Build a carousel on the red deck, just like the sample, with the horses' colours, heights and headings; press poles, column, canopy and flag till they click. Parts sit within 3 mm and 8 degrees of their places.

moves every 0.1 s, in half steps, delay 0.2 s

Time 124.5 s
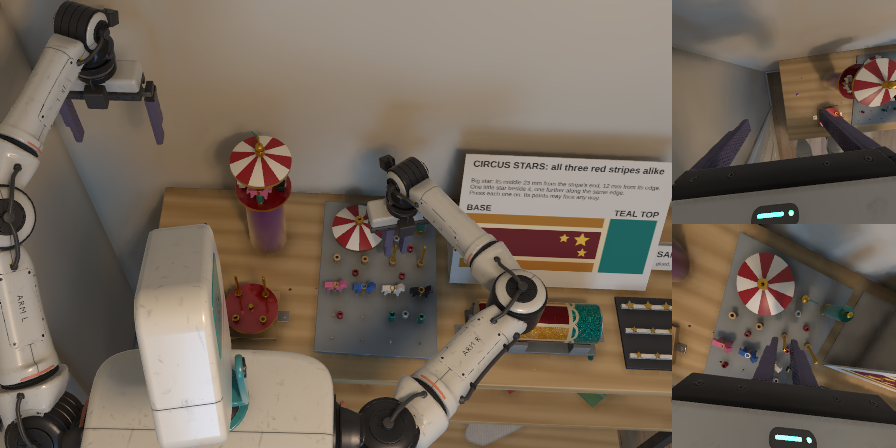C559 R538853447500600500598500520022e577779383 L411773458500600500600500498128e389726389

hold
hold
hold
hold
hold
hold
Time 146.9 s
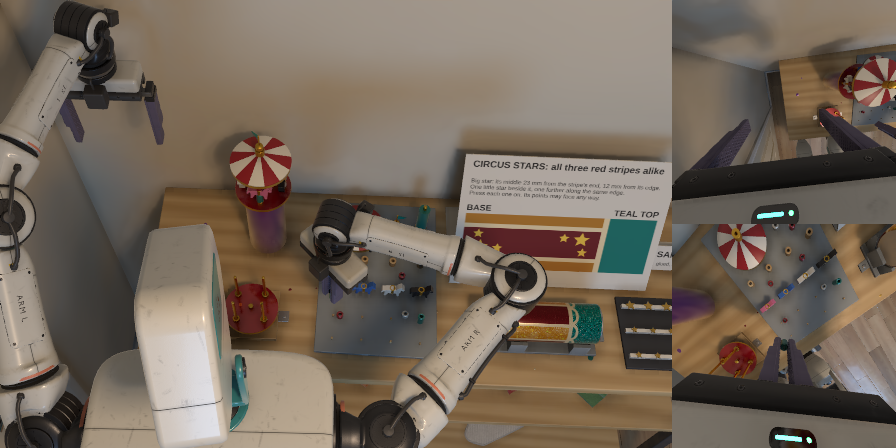C559 R499834411501600500566499424013e570768389 L411773458500600500600500498128e389726389

R400502494
R406500493
R426500495
R450500497
R474500499
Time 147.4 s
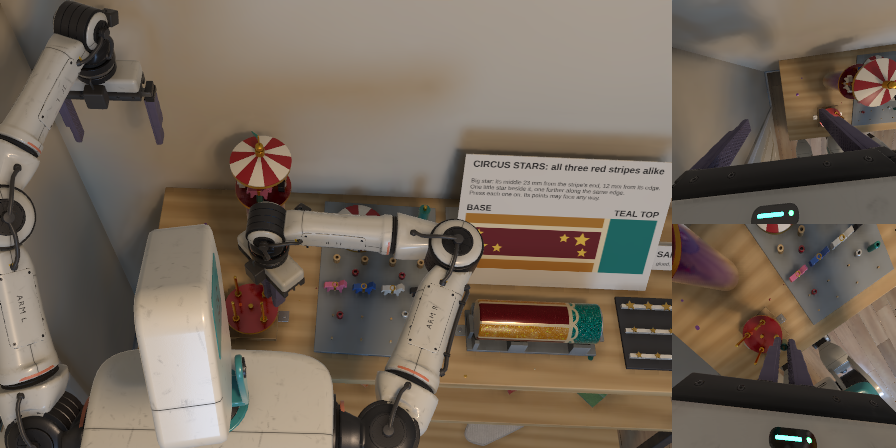C559 R474834410501600499566499424013e548767401 L411773458500600500600500498128e389726389

hold
hold
hold
hold
R500508500
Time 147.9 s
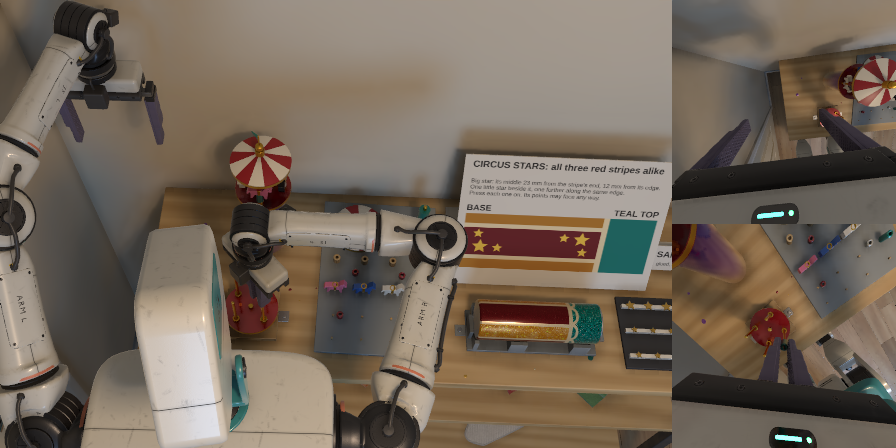C559 R471834410500600500566500424013e546767402 L411773458500600500600500498128e389726389

R500516500
R500520500
R500522498
R500532500
R500542500
R500550500e504516500
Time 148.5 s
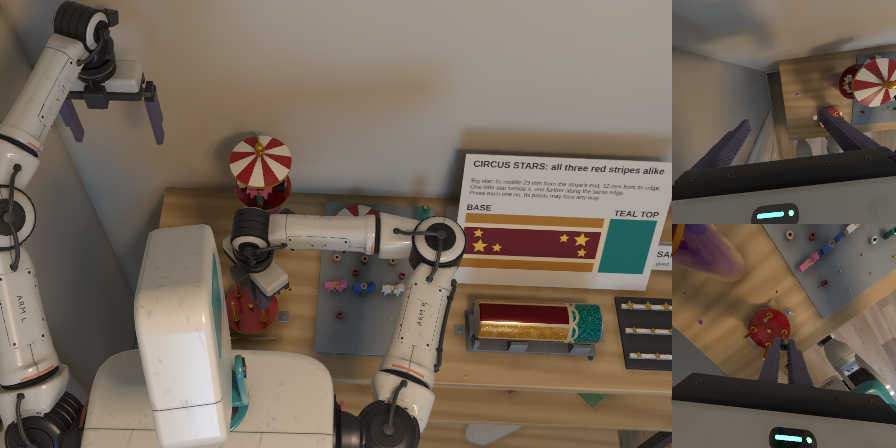C559 R471839410500600500566500425013e545770402 L411773458500600500600500498128e389726389

R500554500e498520502
R500548500502498500500
R500540500
R500526500
R500516502500502502510
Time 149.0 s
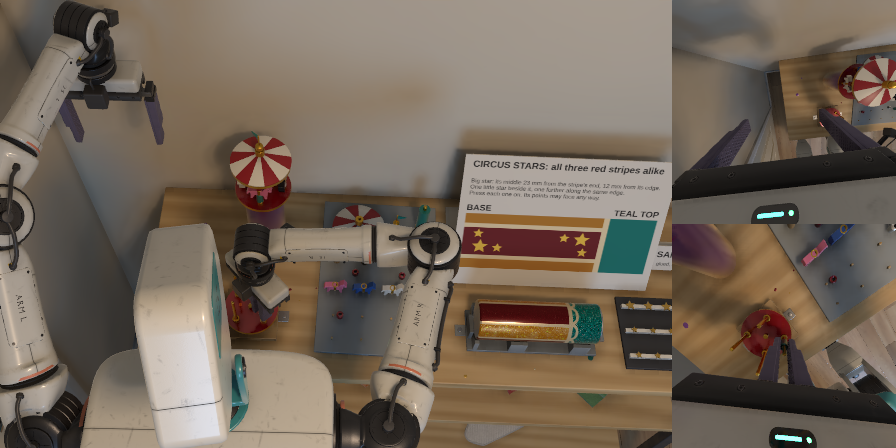C559 R471852410500600500566500425013e545776402 L411773458500600500600500498128e388725389

R500508500500500500509
R502502500500500500500
hold
hold
hold
